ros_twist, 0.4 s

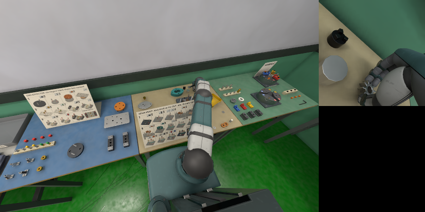R 749 -375 18, -5 -19 -98, 97 -25 0, 25, tips 15 27 124, 21 65 125, 4 68 126. Base. Camera 13 158 818, 59 -12 -80, -20 -98 0

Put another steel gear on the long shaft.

twist: {linear: {x: -0.001, y: 0.001, z: 0.017}, angular: {x: 0.00, y: 0.00, z: 0.00}}
gripper: {position: 0.010}
thumb: {thumb_x: 0.000, thumb_y: 0.000, thumb_z: 0.000}
index: {index_x: 0.000, index_y: 0.000, index_z: 0.000}
middle: {middle_x: 0.000, middle_y: 0.000, middle_z: 0.000}
cmd_vel: {linear: {x: 0.000, y: 0.000}, angular: {z: 0.000}}
